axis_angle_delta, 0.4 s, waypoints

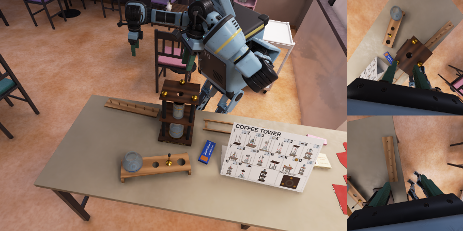R 477 -247 377, 3 -3 -100, -62 -79 0, 80. L 448 199 529, 14 -4 -99, -26 -96 0, 42. Base. Camera 899 746 993, -40 -54 -74, -83 55 5

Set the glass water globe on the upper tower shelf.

right position: 0.1 0.0 0.1; rotation: 0.17 0.98 -0.13 0.5
left position: 0.1 0.0 0.0; rotation: 0.26 0.25 -0.93 0.7
base: 1.5 -2.2 7.3
